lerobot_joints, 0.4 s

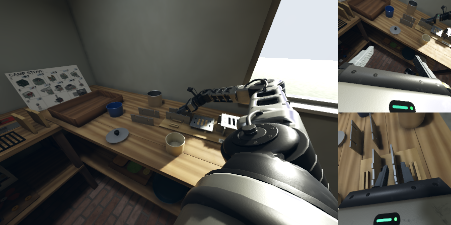R joints 52 91 -79 66 -22 39 -80, 442 -618 822, 74 20 -64, 26 -96 0, 34. L joints 76 50 -28 138 -87 87 30, 342 99 1108, 49 -62 -61, -80 -59 -5, 110. Torso joints 322. Base. Head -51 33. Camera 96 -70 1216, 53 -66 -54, -78 -62 0
{"right_j1.pos": 52.0, "right_j2.pos": 91.3, "right_j3.pos": -79.1, "right_j4.pos": 66.4, "right_j5.pos": -21.6, "right_j6.pos": 39.1, "right_j7.pos": -79.7, "right_grip.pos": 31, "left_j1.pos": 76.3, "left_j2.pos": 50.0, "left_j3.pos": -28.3, "left_j4.pos": 137.7, "left_j5.pos": -86.8, "left_j6.pos": 87.0, "left_j7.pos": 29.7, "left_grip.pos": 100, "t1.pos": 321.7, "forward.pos": 0.0, "left.pos": 0.0, "turn_left.pos": 0.0, "pan.pos": -51.3, "tilt.pos": 32.6}

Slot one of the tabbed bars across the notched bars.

{"right_j1.pos": 51.8, "right_j2.pos": 90.6, "right_j3.pos": -79.2, "right_j4.pos": 65.8, "right_j5.pos": -21.3, "right_j6.pos": 38.8, "right_j7.pos": -80.1, "right_grip.pos": 31, "left_j1.pos": 76.3, "left_j2.pos": 50.0, "left_j3.pos": -28.3, "left_j4.pos": 137.7, "left_j5.pos": -86.8, "left_j6.pos": 87.0, "left_j7.pos": 29.7, "left_grip.pos": 100, "t1.pos": 321.8, "forward.pos": -0.2, "left.pos": 0.1, "turn_left.pos": 0.0, "pan.pos": -51.3, "tilt.pos": 32.6}
